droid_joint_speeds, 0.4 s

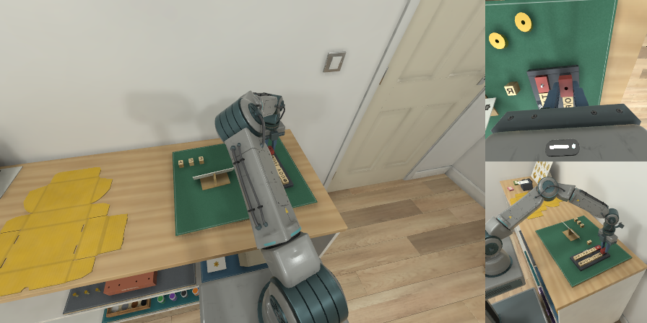R joints -14 61 -48 74 42 64 -41, 668 -132 70, -3 -4 -100, 9 -100 4, 25. Torso joints 507. Base. Camera 1 134 719, 68 -14 -72, -20 -98 0

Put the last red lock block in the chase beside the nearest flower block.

[0.00, 0.02, 0.02, 0.02, 0.01, -0.04, -0.01, 0.86, 0.000, 0.000, 0.000, 0.000]
